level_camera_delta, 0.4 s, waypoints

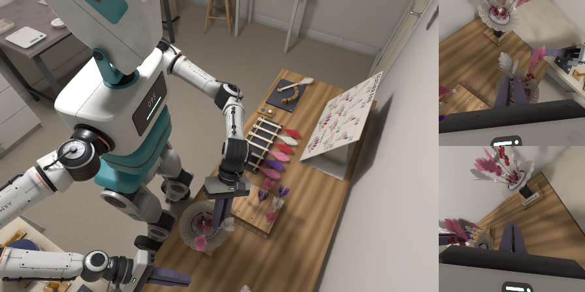R -107 870 128, 87 50 -6, -46 75 -47, 4. L -9 808 274, -18 85 -49, -91 -34 -25, 11. Base. Camera 1006, -1 82 58, 100 1 0

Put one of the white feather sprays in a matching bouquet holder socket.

R500500500500500500503 L496508502500500500497 B500500500
